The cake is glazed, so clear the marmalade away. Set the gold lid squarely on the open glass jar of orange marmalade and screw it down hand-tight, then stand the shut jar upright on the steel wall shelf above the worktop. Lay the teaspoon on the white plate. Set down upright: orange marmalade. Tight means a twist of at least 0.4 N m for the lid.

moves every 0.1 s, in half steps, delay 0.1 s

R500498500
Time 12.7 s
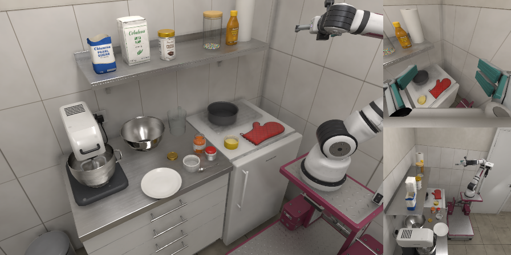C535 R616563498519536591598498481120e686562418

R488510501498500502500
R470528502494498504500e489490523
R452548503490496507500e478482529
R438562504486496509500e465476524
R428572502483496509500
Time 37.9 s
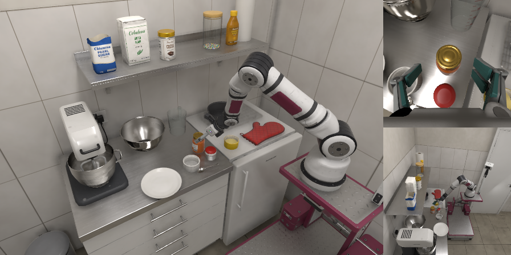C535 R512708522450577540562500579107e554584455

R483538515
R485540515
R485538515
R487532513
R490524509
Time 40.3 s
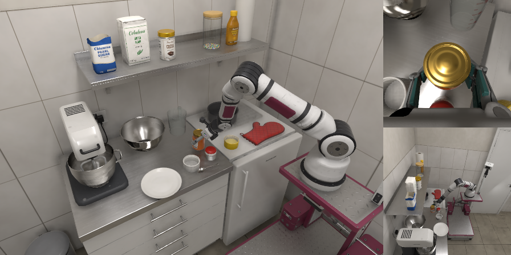C535 R507715528450577540562500579069e549594460

R506386498e566414498
R512388499e574416500
R516388503e582420503
R518388501e591424507
R520388501e601428514
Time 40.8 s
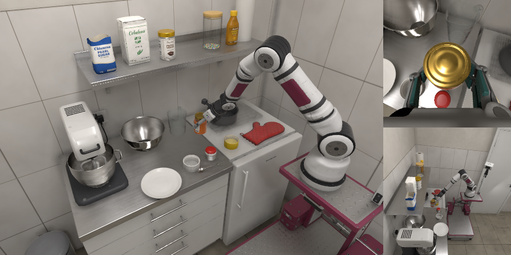C535 R509687528450577540562500579069e567572459

R522394501e605440522
R516414501
R510434501
R508442504
R510444501
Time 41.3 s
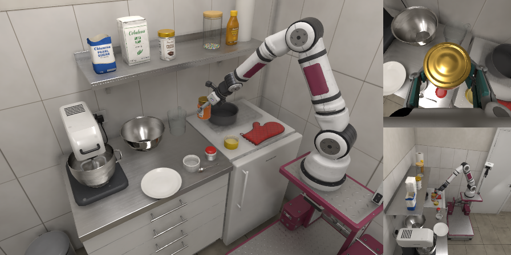C535 R514665529450577540562500579069e593557464

R512434501500502502500
R512424501
R512416501502502500500
R514406503500502500500
R512396501500504502500
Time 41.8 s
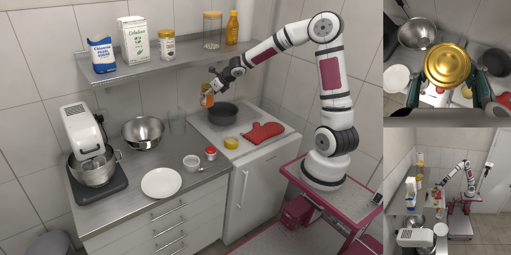C535 R517646530451577541563499577069e611553469

R514392503500506502500
R512388503500506500500
R512390507500506500500
R510392507500508502500
R510390505502508502500
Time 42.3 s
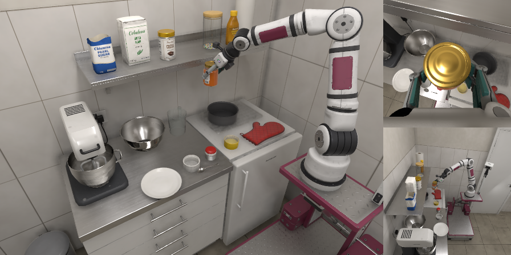C535 R521617531453577543568500574069e622549462

R510388505502508500500
R510396505500508500500
R510406507500508502500
R506424506e502500500
R504448502500504502500e502502506
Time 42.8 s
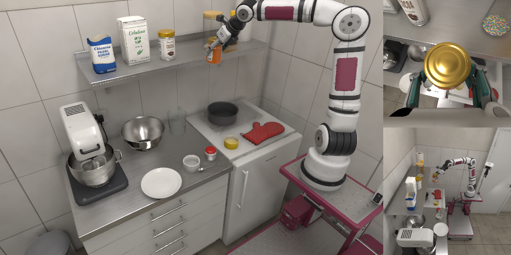C535 R524591533456577547573500569069e623547455

R504470502e500500504
Re498500500
hold
R500496498
R498494502
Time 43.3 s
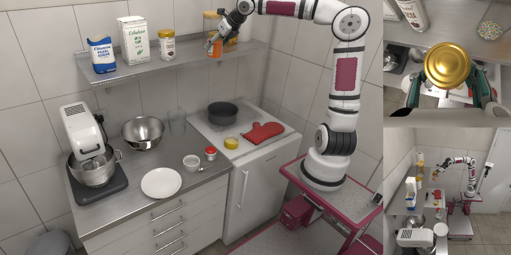C535 R524586533457577547574500568069e624547456

R487496521
R475498544
R460502566
R449502581
R445504589
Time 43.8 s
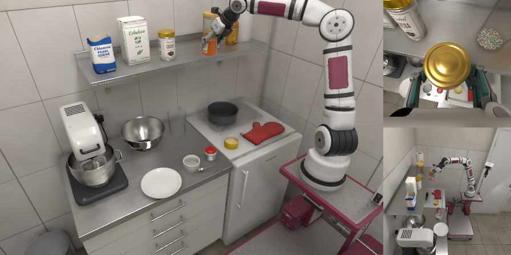C535 R517587545457577547574500568069e619552468

R445504589
R451502579
R460500564
R475504544
R487510525
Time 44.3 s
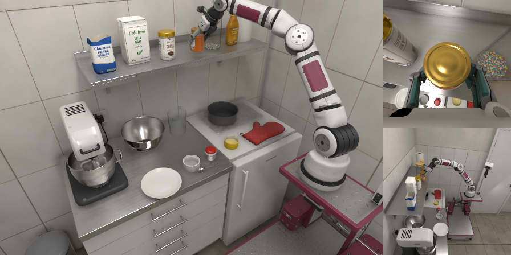C535 R503590567457577547573500568069e600569489

R496512508
R500514500
R502516498
R502514496
R504506496
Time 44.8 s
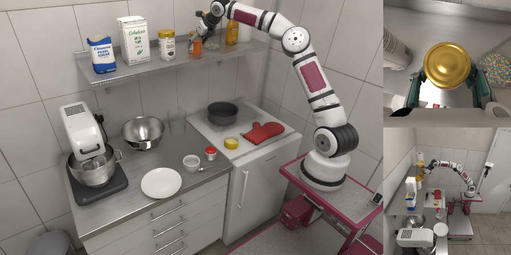C535 R502595569456576548574500568069e598571491

hold
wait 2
R502502498
R500500500498500500531
hold
hold
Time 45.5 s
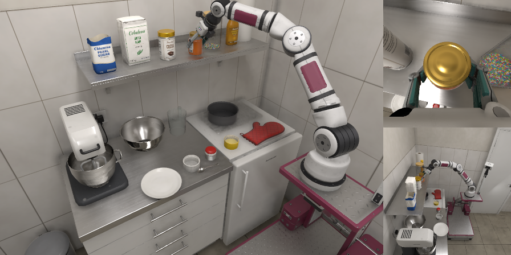C535 R502595569456576548574500568078e599571491

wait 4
R502496496
hold
hold
R502496498
hold
hold
R513476485
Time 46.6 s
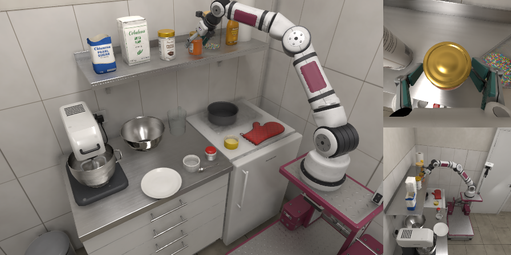C535 R502595569456577547574500568100e598571491

R526454470
R539436452
R547436439e550452459
R551452421e565444444
R549480409e570440428
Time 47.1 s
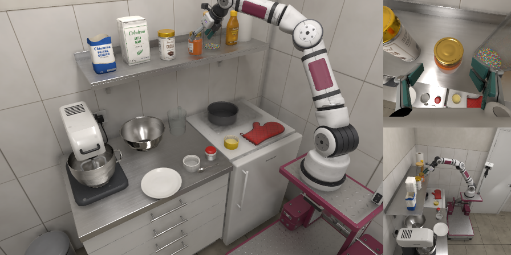C535 R510584559456576547574500568100e607562484

R546500401e565442412
R546514399498502500500e556448401
R538530404494506502500
R535544408488512507492
R525564418483518509500
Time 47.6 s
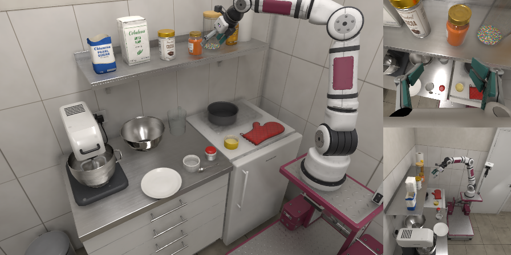C535 R522586534456576548575502566100e623548458

R516578429477524513489
R507590442473530516500
R501594450471532518493
R497596454469534518500
R497598454469534518494
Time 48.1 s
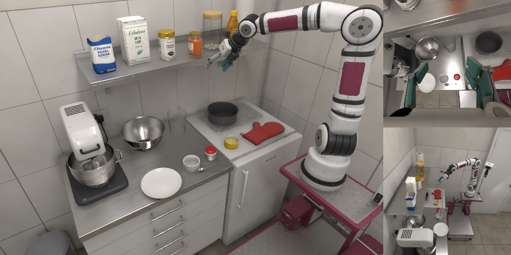C535 R525608515456579542587525543078e623544440

R495598454471534516500
R497598454471536516494
R497598452469536516500
R497596454469536516493
R495596454471536514500
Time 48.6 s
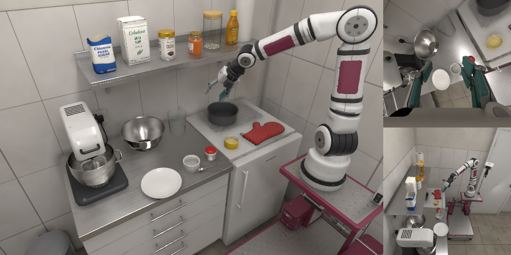C535 R524636503456583534589546502065e621545446

R495598454471538512494
R498592458471536510500
R498592458470536508494
R496594466472536502500e434524530
R494600472470536494495e424534545
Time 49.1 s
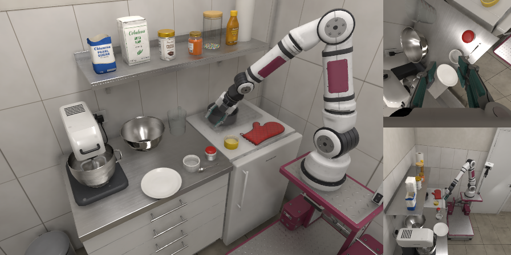C535 R523663491457587526577550460045e609548454

R493600484471534486500e426546562
R492596494473528478495e430558578
R492594500472526472500
R492588504476526469495
R492588504480524469500
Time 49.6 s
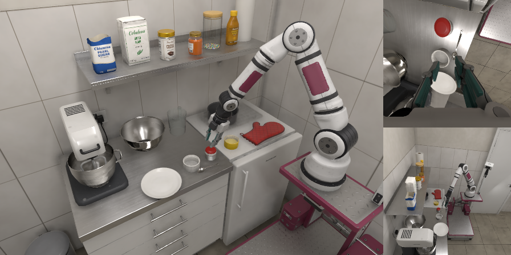C535 R521690488478597512565523428035e589563472

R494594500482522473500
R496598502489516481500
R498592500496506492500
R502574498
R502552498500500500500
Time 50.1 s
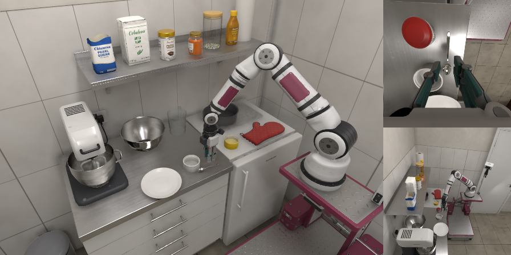C535 R519717489500600500555500416030e571584485

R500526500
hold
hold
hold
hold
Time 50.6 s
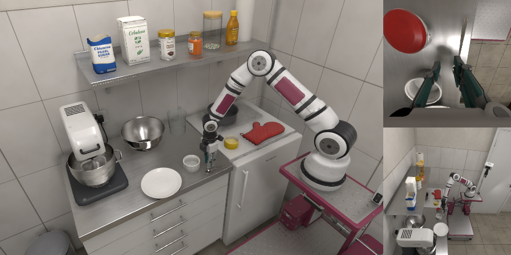C535 R519724489500600500555499416030e568590486

R526500494500506500500
R547502489500510500500
R551500487500512500500
R541500488500510500500
R524498493
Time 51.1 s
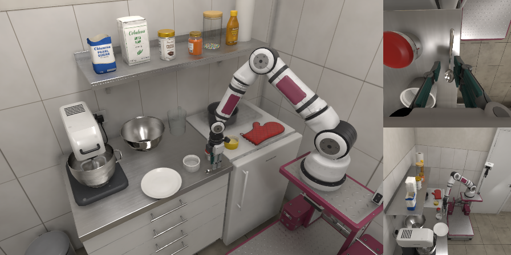C535 R528725487500600500549500413030e569586484

R508498498
R502498500
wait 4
R500498500
hold
hold
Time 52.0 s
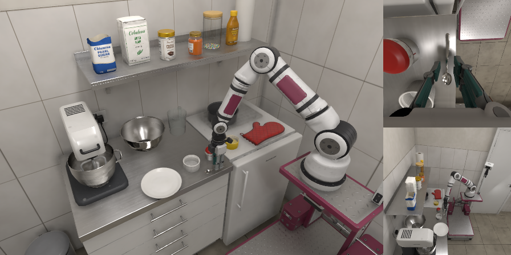C535 R530725486500600500548500412030e569585483

hold
R502508498500502500494
R502520498
R500522498
R500518498
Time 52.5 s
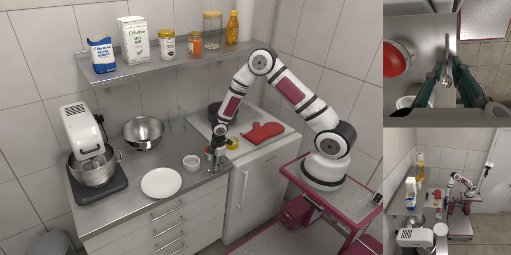C535 R530729486501600500547499412024e568587484

R502510500
hold
hold
R500496498500500500476
hold
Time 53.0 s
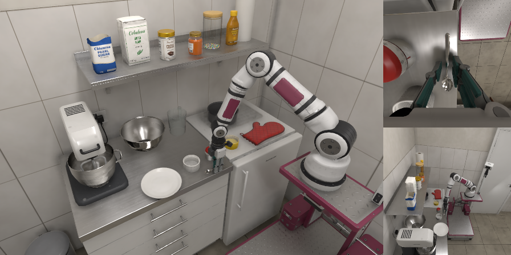C535 R530731486501600500547499412024e566589484

hold
hold
hold
hold
R502472500e516484503
R500444498e534462502
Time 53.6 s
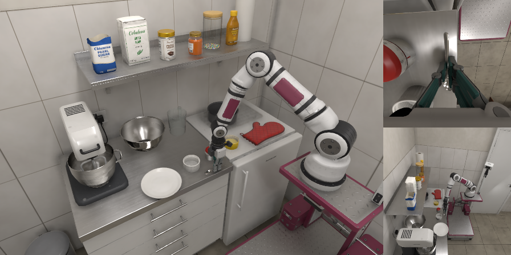C535 R530731486501600499547499412005e566589484

R498418498e546448495
R490410495500498500500e548446491
R463422484500492500500e525466488
R432446472500486500500e495494488
R412474463500482500500
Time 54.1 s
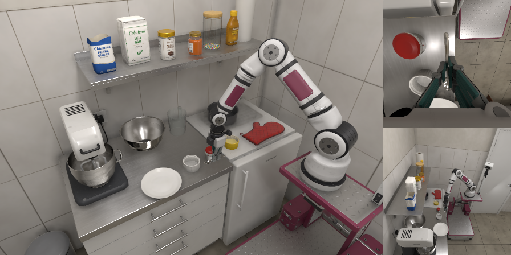C535 R526711485500600500549500413005e576577482

R406490461500480500500
R401496460500480500500
R403498460500482502500
R403498460500480502500
R403498460500480502500
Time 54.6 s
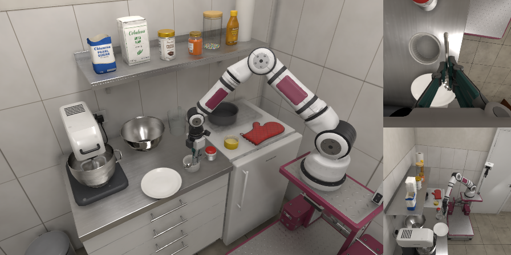C535 R500708475501600500564499423005e564587478

R401498460500480502500
R401498460502480502500e446566475
R406498461502480502500e448568469
R408502461500480502500
R424522468500484502500
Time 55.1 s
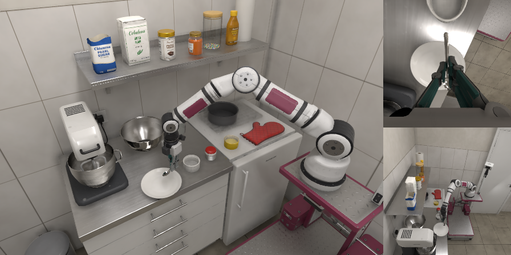C535 R473708465501600500578499437005e549604471

R449544479500490502500
R475548489
R492540496
R500522502
R502504500
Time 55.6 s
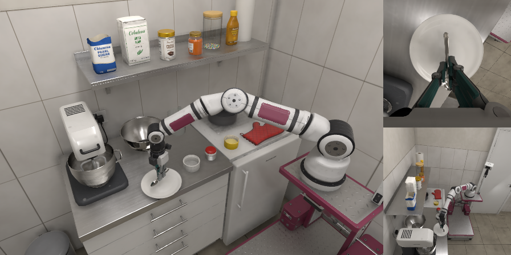C535 R460719460501600500583499444005e540621464

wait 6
R502496500
hold
hold
R504516504
R506532508
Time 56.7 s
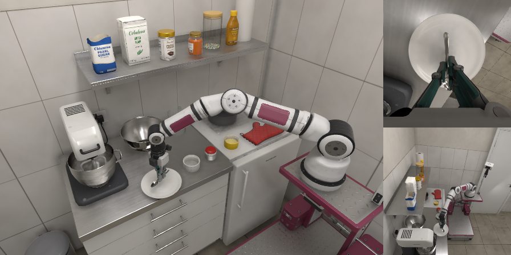C535 R460719460500600500583500444005e540621464

R506532506
R502522502
R502520500
R502516500502498500514
R502506500
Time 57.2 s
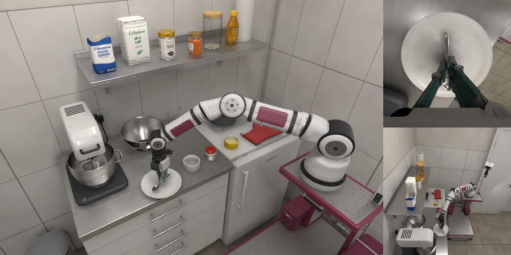C535 R461728461500600499583499444005e539626465

R502500498500500500500
hold
hold
hold
R502474498
R504450498500500502509
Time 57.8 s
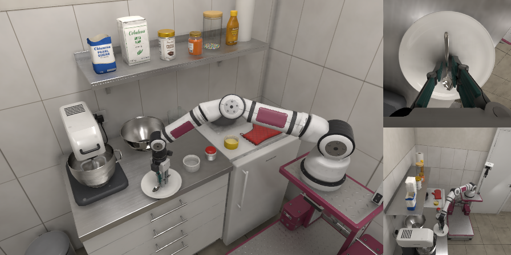C535 R461729461501600500583500444020e539627464

R514430497503500510500
R528428494503500520517e542394526
R540432494504500528500
R548438491504500532516
R551442489506500532500
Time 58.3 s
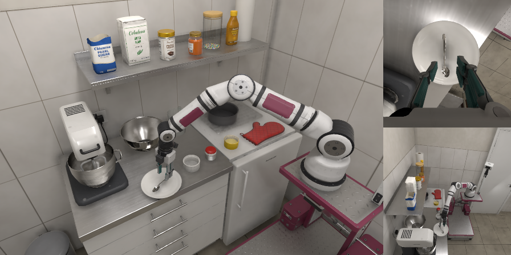C535 R466713460487599503582512444043e547604468

R551446489506500530513
R549450487504498530500
R545454489504498526506
R534464492503500520500
R522474495503500514500
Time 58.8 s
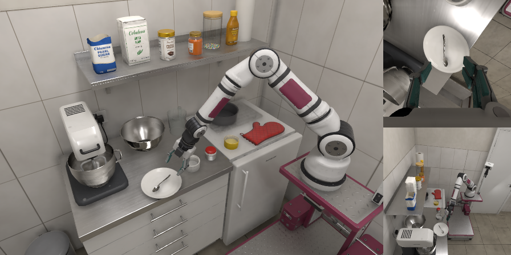C535 R479699458459591507575538446072e561576455

R512486497
hold
hold
hold
hold
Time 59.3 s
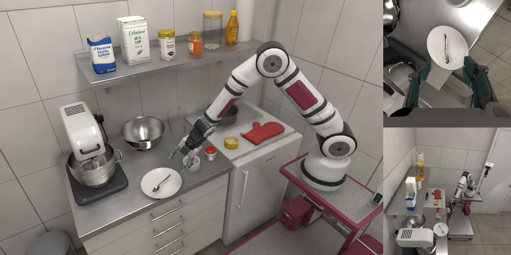C535 R482696457453588509572544447072e563571446

hold
hold
R500498498
hold
hold
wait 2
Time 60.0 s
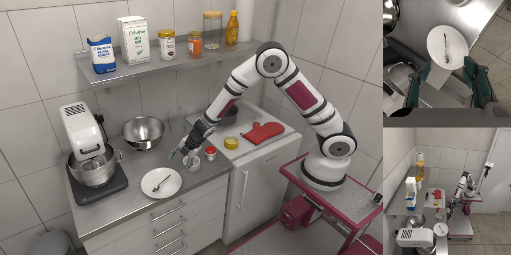C535 R482696457453588509572544447072e562572446

hold
hold
hold
hold
hold
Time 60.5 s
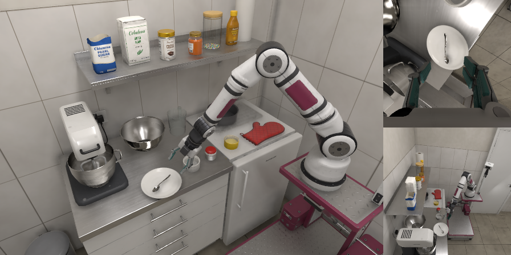C535 R482696457453588509572544447072e562572446

done
